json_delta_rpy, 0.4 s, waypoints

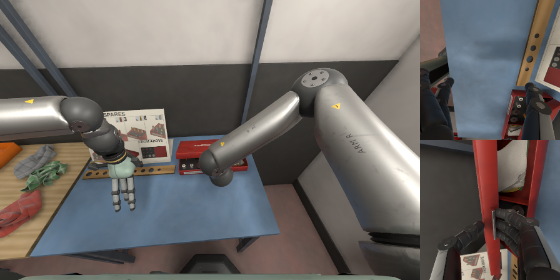R 558 -17 148, 81 7 -58, -58 -5 -81, 18, tips 0 -19 143, 23 16 146, 0 16 146, -23 16 146. L 401 285 184, 0 1 -100, 100 9 1, 126, tips 0 76 145, 23 -102 129, 0 -74 146, -23 -102 129. Base. Head 0 45. Camera 136 2 670, 70 0 -71, 0 -100 0

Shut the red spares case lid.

{"right": {"position": {"x": -9.1, "y": -0.1, "z": -17.7}, "rotation": {"roll": 0.4, "pitch": -6.1, "yaw": 0.1}, "grip": 0.11, "thumb": {"thumb_x": 0.0, "thumb_y": 1.2, "thumb_z": 0.0}, "index": {"index_x": 0.0, "index_y": -2.6, "index_z": -0.6}, "middle": {"middle_x": 0.0, "middle_y": -2.3, "middle_z": -0.2}, "ring": {"ring_x": 0.0, "ring_y": -2.7, "ring_z": 0.0}}, "left": {"position": {"x": -0.1, "y": 0.1, "z": -0.5}, "thumb": {"thumb_x": 0.0, "thumb_y": -0.1, "thumb_z": 0.1}, "index": {"index_x": 0.0, "index_y": -0.1, "index_z": -0.1}, "middle": {"middle_x": 0.0, "middle_y": 0.1, "middle_z": 0.1}, "ring": {"ring_x": 0.0, "ring_y": -0.2, "ring_z": -0.1}}, "base": {"forward": -0.1, "left": 0.0, "turn_left": 0.0}}
